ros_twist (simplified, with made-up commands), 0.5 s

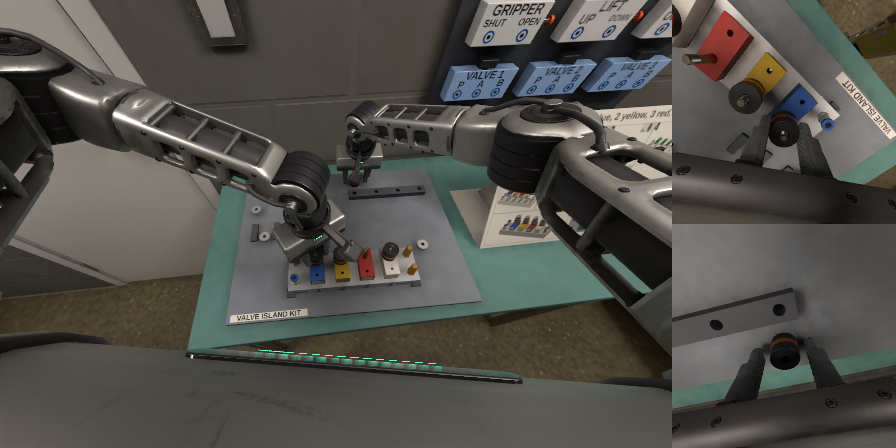R 576 -20 855, 20 2 -98, -15 99 -1, 48. L 300 59 916, 0 0 -100, -63 78 -1, 31. Base. Head 4 57. Camera 110 5 1330, 54 4 -84, 7 -100 0

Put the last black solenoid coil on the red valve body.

right_twist: {linear: {x: 0.000, y: 0.000, z: -0.001}, angular: {x: 0.00, y: 0.00, z: 0.00}}
right_gripper: {position: 0.020}
left_twist: {linear: {x: 0.001, y: 0.000, z: -0.016}, angular: {x: 0.00, y: 0.00, z: 0.00}}
left_gripper: {position: 0.000}
cmd_vel: {linear: {x: 0.000, y: 0.000}, angular: {z: 0.000}}
head: {pan: 0.00, tilt: 0.00}
